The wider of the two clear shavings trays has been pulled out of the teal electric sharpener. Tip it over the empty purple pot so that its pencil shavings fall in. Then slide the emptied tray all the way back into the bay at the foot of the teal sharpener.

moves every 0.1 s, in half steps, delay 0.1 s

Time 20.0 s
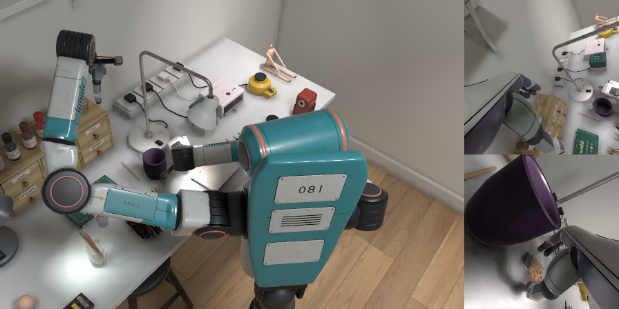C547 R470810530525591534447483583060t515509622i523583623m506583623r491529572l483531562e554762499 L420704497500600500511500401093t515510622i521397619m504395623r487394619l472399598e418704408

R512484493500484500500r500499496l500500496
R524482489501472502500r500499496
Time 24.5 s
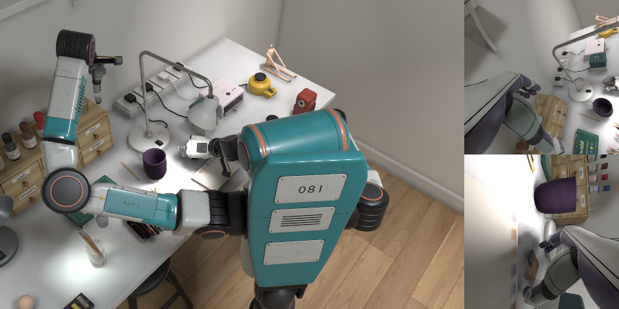C547 R481811537489574566401491493076t515502622i524593622m506593623r492531578l482532570e589751513 L420704498500600500511500401093t515510622i521397619m504395623r487394619l472399598e418704408

hold
R499500503500496500500t500502500i500498500m500498500
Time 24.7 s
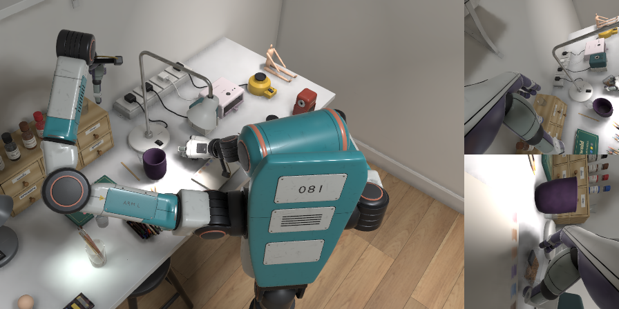C547 R481811537489574566401491493076t515502622i524593622m506593623r492531578l482532570e588751513 L420704498500600500511500401093t515510622i521397619m504395623r487394619l472399598e418704408

R500498504t500505500i500495501m500495500
R502498503500498500500t500508500i500492501m500492500
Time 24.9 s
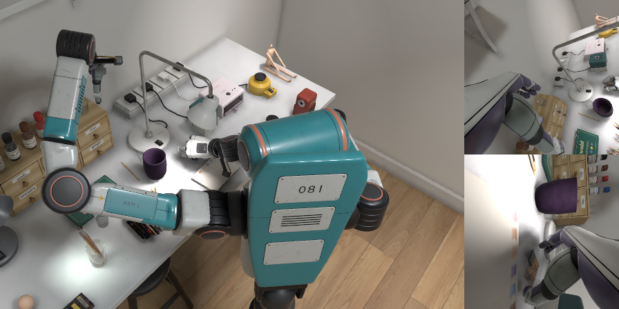C547 R481811538488574566401491492074t515503622i524592622m506592623r492531578l482532570e588751513 L420704498500600500511500401093t515510622i521397619m504395623r487394619l472399598e418704408

Rt500510500i500492501m500490500
R500500500t500508500i500495500m500495500
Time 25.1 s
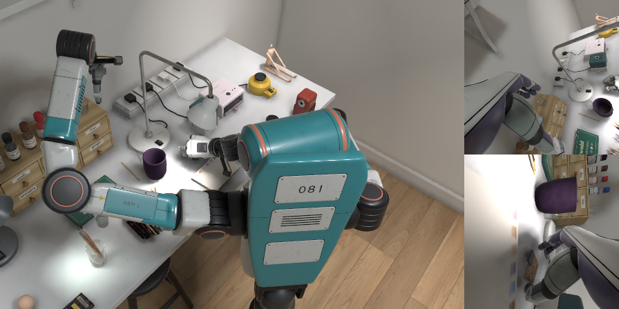C547 R481811538487574566401491491064t515508622i524587623m506587623r492531578l482532570e589750513 L420704498500600500511500401093t515510622i521397619m504395623r487394619l472399598e418704408

Rt500496500i500501500m500500499
Rt500503500i499499500m500497499r500500498
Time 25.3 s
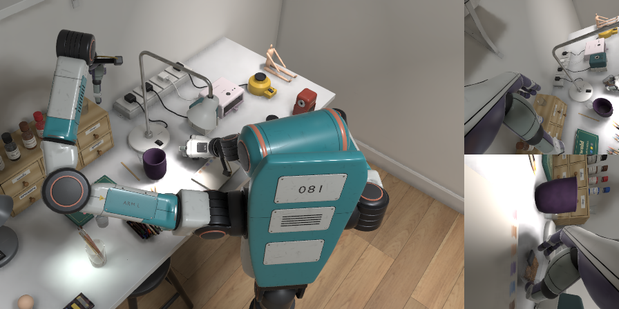C547 R481811538487574566401491491062t515509622i524585623m506585623r492531578l482532570e589750513 L420704498500600500511500401093t515510622i521397619m504395623r487394619l472399598e418704408

R500496500t501511499i499495500m500493499r500499496l501499497
R501480497498498501500t501518498i499491500m500490499
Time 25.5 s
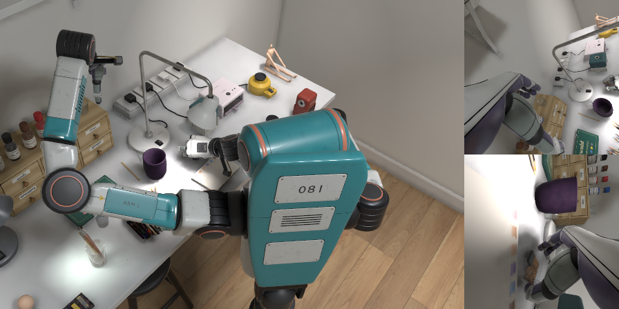C547 R481811538487574566401491491062t515508622i523585623m506585622r492532578l482532570e589750513 L420704498500600500511500401093t515510622i521397619m504395623r487394619l472399598e418704408

R502462495497494504500r500499496l502499496
R503446489492488514500t500518498i500491500m499487499r500499496l502500496
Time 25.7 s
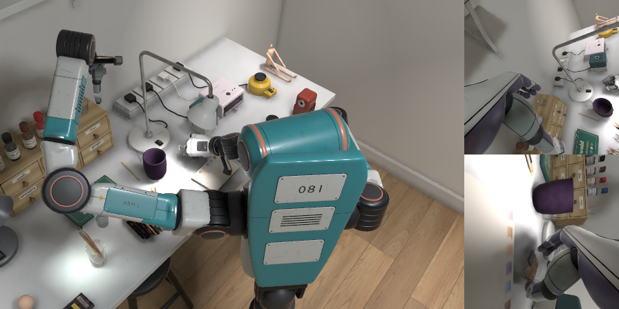C547 R481808538486574565401490490059t515510622i523583623m507584622r492531575l482531567e589749513 L420704498500600500511500401093t515510622i521397619m504395623r487394619l472399598e418704408

R502440483485482522500r500499496l502500496
R503446480478476526500t500519497r500499496l501499496
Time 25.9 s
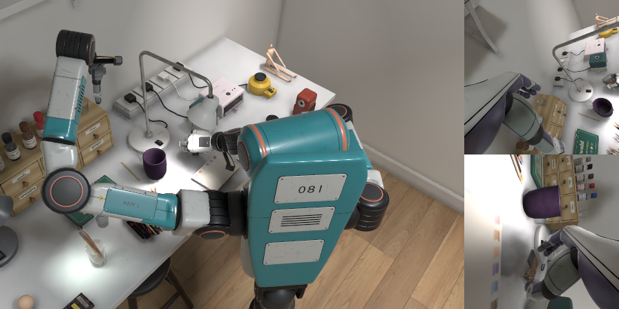C547 R481804536481575563402486487059t515509622i523583623m506583623r492530574l483531565e592746513 L420704498500600500511500401093t515510622i521397619m504395623r487394619l472398598e418704408

R503456477475472528500m500489498r500499496l500499496
R502464476471470526500
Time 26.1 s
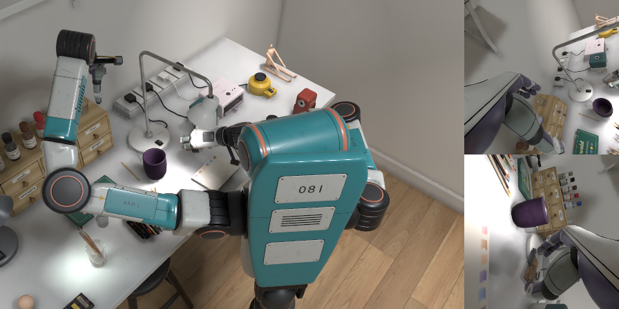C547 R480797533464578552407472478059t515509622i523582623m506583623r492529571l484530562e597744514 L420704498500600500511500401093t515510622i521397619m504395623r487394619l472399598e418704408

R501470477467468523500r500499496l500500497
R494470478466466521500
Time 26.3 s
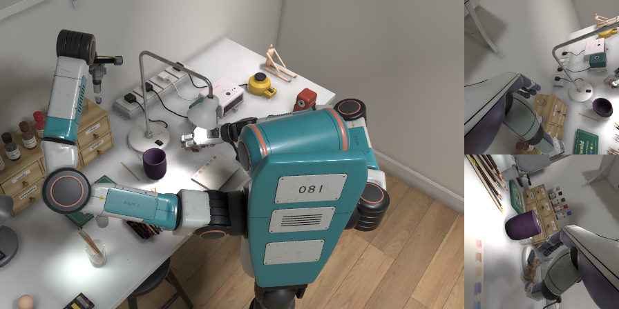C547 R480793530452579538413461471059t515509622i524582623m507583623r492529569l483530560e601741514 L420704498500600500511500401093t515510622i521397619m504395623r487394619l472399598e418704408

R490470478464466518500r500500496
R484470475465466515500r500500496l500501499
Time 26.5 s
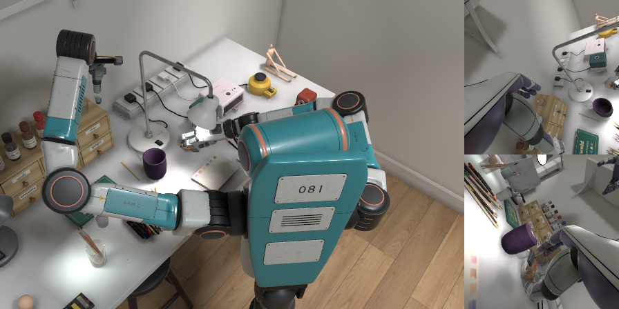C547 R479791528444578526419452467059t515510622i524582623m507583623r492528568l483530558e600734514 L420704498500600500511500401093t515510622i521397619m504395623r487394619l472399598e418704408

R479470471466466512500
R472472467469466510500
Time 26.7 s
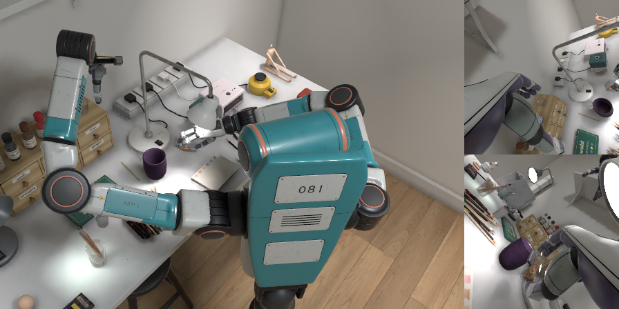C547 R477787524436576503428441464059t515510622i524582623m507583623r492528565l483531557e594727514 L420704498500600500511500401093t515510622i521397619m504395623r487394619l472399598e418704408

R464470465471466509500
R457472460471466509500e432530493
